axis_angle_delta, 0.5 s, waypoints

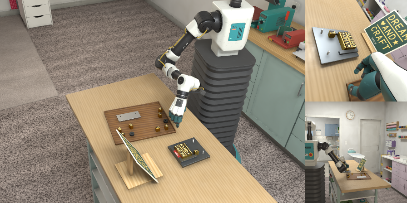R 384 -410 73, 1 1 -100, 82 -57 1, 17, tips 15 24 124, 15 70 125, 6 43 74, -10 41 67, -22 39 60. Base. Camera 1588 -893 1204, -76 21 -61, 23 97 4

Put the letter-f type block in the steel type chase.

position: 0.2 0.0 -0.1; gripper: 1.8; thumb: 0.0 0.0 0.0; index: 0.0 -0.1 0.0; middle: 0.0 0.0 0.0; little: 0.0 0.0 0.0
base: -3.8 0.8 -6.7
